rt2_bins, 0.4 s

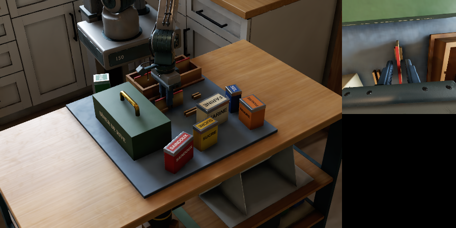R 537 -59 58, 0 0 -100, -100 -7 0, 26. Base. Camera 1726 -684 1015, -70 38 -60, 49 87 -3

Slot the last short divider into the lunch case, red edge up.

0 128 128 128 128 128 128 255 128 128 128
